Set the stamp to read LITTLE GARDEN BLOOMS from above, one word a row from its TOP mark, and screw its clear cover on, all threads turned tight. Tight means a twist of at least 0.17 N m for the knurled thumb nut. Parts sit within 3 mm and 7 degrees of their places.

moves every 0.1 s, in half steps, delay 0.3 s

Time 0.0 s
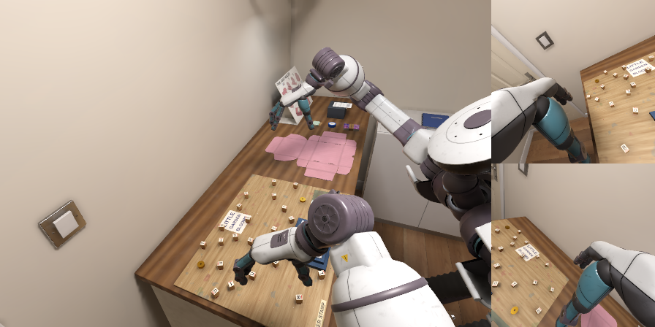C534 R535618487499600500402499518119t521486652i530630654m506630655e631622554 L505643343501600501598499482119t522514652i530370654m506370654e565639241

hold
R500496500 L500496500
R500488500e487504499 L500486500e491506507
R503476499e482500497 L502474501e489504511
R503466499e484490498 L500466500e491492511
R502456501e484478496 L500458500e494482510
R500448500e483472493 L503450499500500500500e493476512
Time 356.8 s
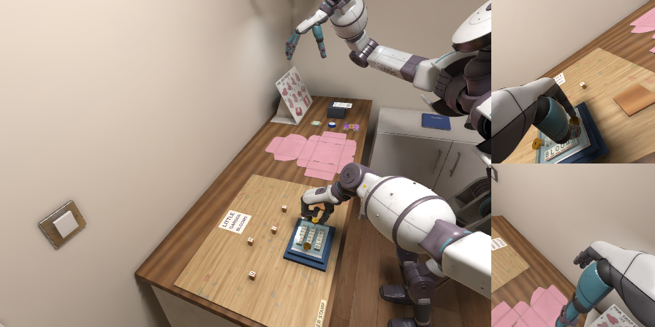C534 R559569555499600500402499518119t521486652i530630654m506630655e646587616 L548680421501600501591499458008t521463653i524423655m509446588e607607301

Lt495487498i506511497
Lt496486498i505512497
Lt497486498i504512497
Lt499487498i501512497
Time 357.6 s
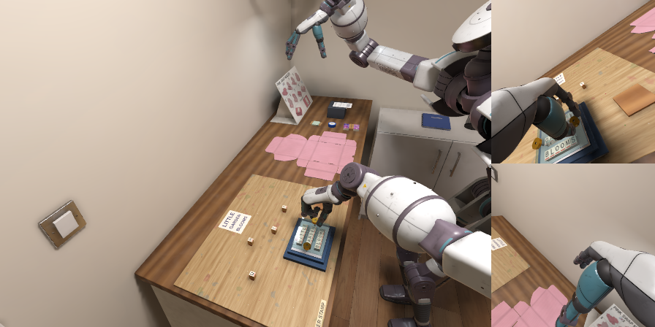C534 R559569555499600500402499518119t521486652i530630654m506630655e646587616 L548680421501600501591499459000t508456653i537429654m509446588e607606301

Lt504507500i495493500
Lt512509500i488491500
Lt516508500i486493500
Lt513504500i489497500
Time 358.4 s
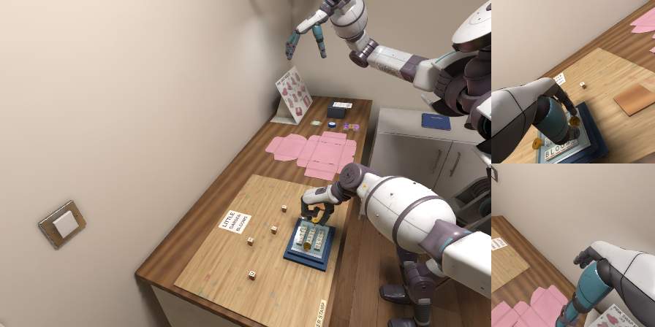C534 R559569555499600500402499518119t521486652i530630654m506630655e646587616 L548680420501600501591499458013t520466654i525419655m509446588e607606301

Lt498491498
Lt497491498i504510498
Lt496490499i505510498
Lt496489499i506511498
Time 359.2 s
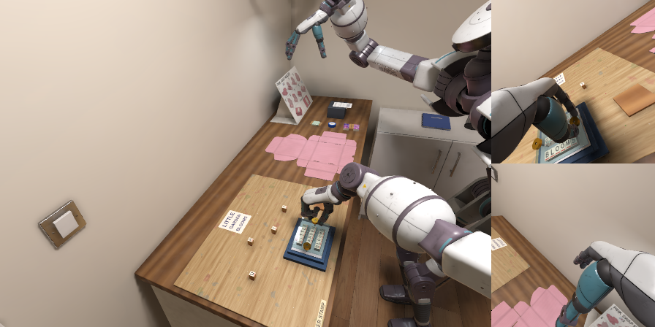C534 R559569555499600500402499518119t521486652i530630654m506630655e646587616 L548680421501600501591499459005t514460654i531425655m509446588e607606301

Lt496498500i503501500
Lt495500500i505498500
Lt497502500i504497500
Lt502506500i499494500
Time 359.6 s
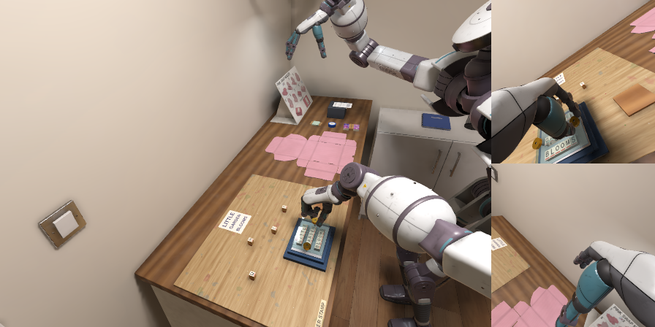C534 R559569555499600500402499518119t521486652i530630654m506630655e646587616 L548680421501600501591499459000t507456653i537430655m509446588e607606301

Lt509509500i491492500
Lt515509500i486492500
Lt514505500i486495500
Lt510500499i492501499
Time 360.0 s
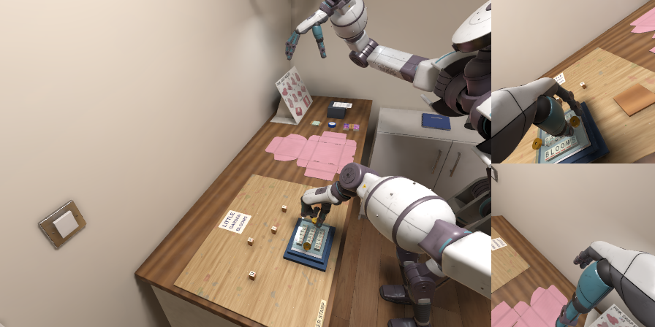C534 R559569555499600500402499518119t521486652i530630654m506630655e646587616 L548680420501600501591499458003t506459654i539426655m509446588e607607301

Lt505493499i497507499
Lt502489498i500511498
Lt499490498i501510498
Lt498491498i502509498
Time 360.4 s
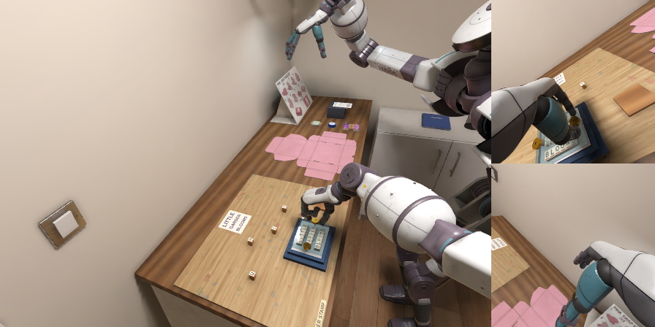C534 R559569555499600500402499518119t521486652i530630654m506630655e646587616 L548680420501600501591499458011t521464653i524421654m509446588e607607301

Lt497491498i503509498
Lt497490498i505510498
Lt495489498i505510497
Lt495488498i506511497
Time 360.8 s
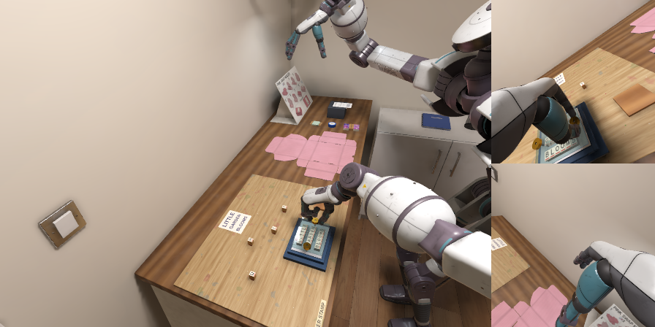C534 R559569555499600500402499518119t521486652i530630654m506630655e646587616 L548680421501600501591499458007t520462653i524423654m509446588e607606301

Lt496487498i505512497
Lt497486499i503512498
Lt499486499i501512498
L498502499t496496500i503503500
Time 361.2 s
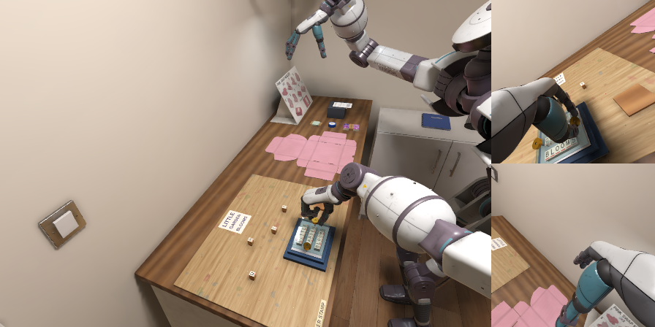C534 R559569555499600500402499518119t521486652i530630654m506630655e646587616 L548680421501600501591499459005t513460653i532426654m509446588e607606301

Lt495499500i504499500
Lt496501500i505497500
Lt500503500i501495500
Lt507507499i494492499
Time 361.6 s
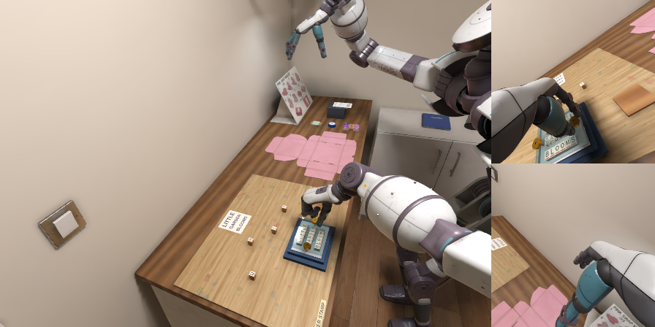C534 R559569555499600500402499518119t521486652i530630654m506630655e646587616 L548680421501600501591499458000t506456654i538430655m509446588e607606301

Lt513509500i487492500
Lt516508500i485493500
Lt512503499i490499500
Lt506496499i495505499
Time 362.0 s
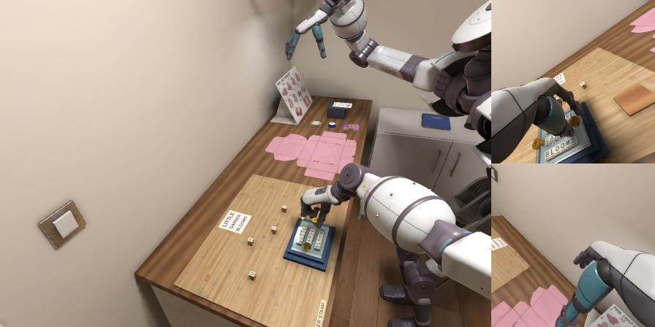C534 R559569555499600500402499518119t521486652i530630654m506630655e646587616 L548680420501600501591499458005t508460654i537424654m509445588e607606301

Lt503490498i499510498
Lt501489498i500511498
Lt499490498i502510498
Lt498490498i503510498
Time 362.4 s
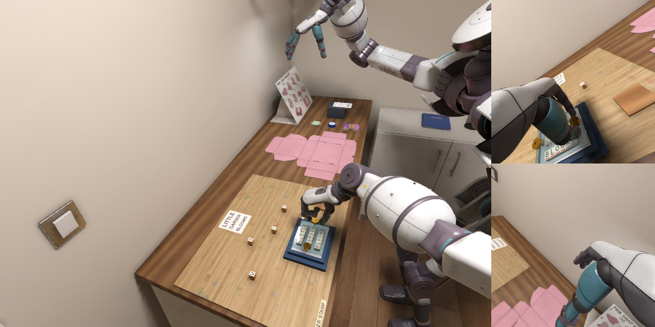C534 R559569555499600500402499518119t521486652i530630654m506630655e646587616 L548680420501600501591499458010t521464653i524421654m509445588e607607301

Lt496490498i504510497
Lt495489498i505511497
Lt496488498i506512497
Lt496487499i505512498
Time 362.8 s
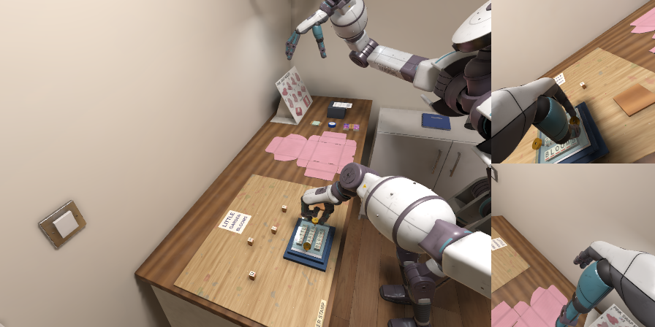C534 R559569555499600500402499518119t521486652i530630654m506630655e646587616 L548680421501600501591499458008t519462653i526423655m509445588e607607301

Lt498487499i504512498
Lt499487499i502512498
hold
Lt496499500i503501500
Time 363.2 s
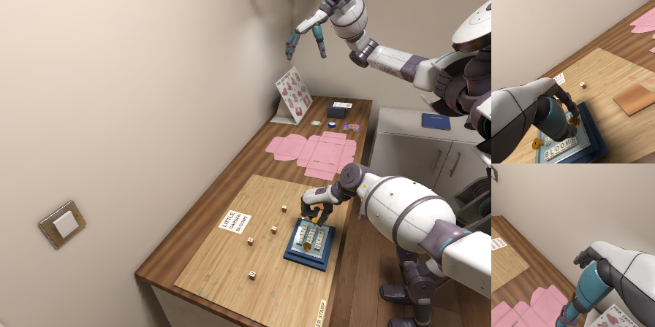C534 R559569555499600500402499518119t521486652i530630654m506630655e646587616 L548680421501600501591499459001t510458654i534427655m509445588e607606301

Lt495501499i505498499
Lt497503499i503496499
Lt503507500i497493500
Lt511509500i490491500
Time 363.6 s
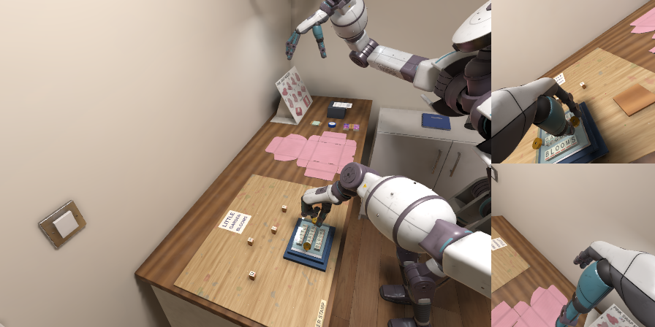C534 R559569555499600500402499518119t521486652i530630654m506630655e646587616 L548680420501600501591499459000t505456654i539430655m509445588e607606301

Lt516509500i486492500
Lt514505500i488496500
Lt508499500i493502500
Lt503492499i497508499
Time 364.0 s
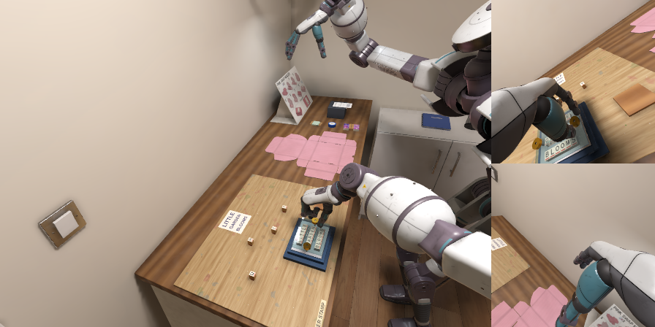C534 R559569555499600500402499518119t521486652i530630654m506630655e646587616 L548680420501600501591499458010t514464653i531421654m509445588e607607301

Lt501488498i500511498
Lt499490498i501510498
Lt498491498i502509498
Lt497491498i504509498
